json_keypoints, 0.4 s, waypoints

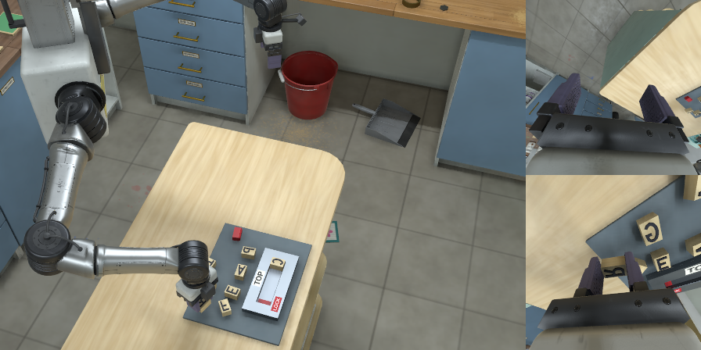R 264 -661 923, 0 0 -100, 79 62 0, 36. L 600 19 1121, 0 0 -100, 0 -100 0, 94. Camera 260 -1530 2368, 13 65 -75, 98 -21 -1
{"right": {"points": [263.4, -660.8, 1042.7, 241.6, -677.9, 922.7, 285.6, -643.6, 922.7]}, "left": {"points": [600.2, 19.3, 1241.4, 600.2, -37.7, 1121.4, 600.0, 76.3, 1121.5]}}

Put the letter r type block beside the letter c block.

{"right": {"points": [340.7, -642.3, 1044.9, 339.6, -651.8, 924.8, 342.9, -632.1, 924.9]}, "left": {"points": [600.4, 19.1, 1241.7, 600.4, -38.0, 1121.7, 600.3, 76.0, 1121.7]}}
